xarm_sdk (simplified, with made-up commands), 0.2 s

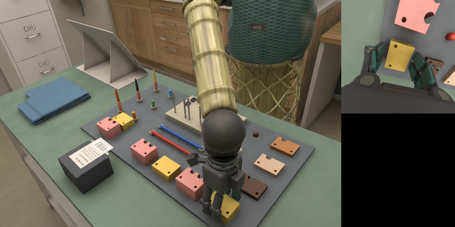R 946 93 43, -1 0 -100, -96 29 1, 70. Base. Camera 1342 215 618, -70 -42 -58, -45 89 -10
arm.set_servo_cartesian([946.1, 93.0, 43.3, 179.7, 0.1, -107.1])
arm.set_gripper_position(528)
base.move(0.0, 0.0, 0.0)

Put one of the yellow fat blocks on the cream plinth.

arm.set_servo_cartesian([945.5, 94.1, 43.0, 179.7, 0.1, -107.1])
arm.set_gripper_position(331)
base.move(0.1, 0.0, 0.0)
